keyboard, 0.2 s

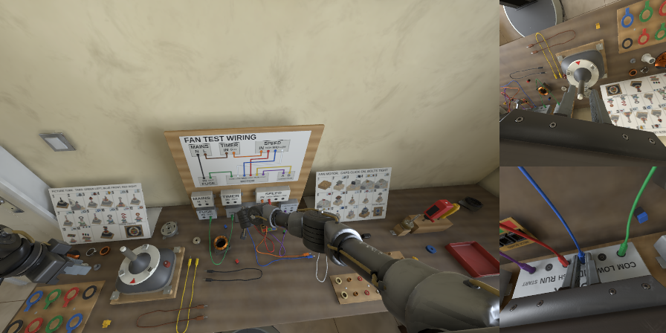R -24 798 497, -5 83 55, -99 1 -10, 11. L -469 511 160, 9 98 19, -91 0 41, 28. Base. Camera 865, 0 66 75, 100 0 0

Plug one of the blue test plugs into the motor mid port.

R> x11
